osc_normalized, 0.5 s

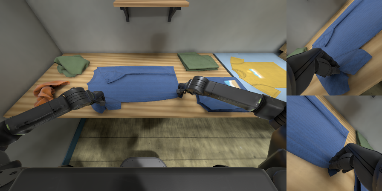R 527 -239 26, -2 0 -100, 100 0 -2, 0, tips 12 35 106, 18 45 106, 3 43 105, -11 38 102, -23 40 92. L 440 237 51, 0 0 -100, -100 0 0, 0, tips 13 -33 106, 18 -44 106, 4 -43 106, -10 -39 102, -23 -40 92. Base. Head 0 52. Camera 129 0 523, 61 0 -79, 0 -100 0

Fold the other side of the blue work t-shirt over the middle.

[0.139, -0.002, 0.154, 0.001, 0.056, 0.000, 1.00, 0.000, 0.000, 0.000, 0.000, 0.000, 0.000, 0.000, 0.000, 0.000, 0.000, 0.000, 0.000, 0.000, 0.000, 0.000, 0.328, 0.001, 0.349, 0.000, 0.000, 0.000, 1.00, 0.000, 0.000, 0.000, 0.000, 0.000, 0.000, 0.000, 0.000, 0.000, 0.000, 0.000, 0.000, 0.000, 0.000, 0.000, 0.000, 0.000, 0.000, 0.000, 0.000]
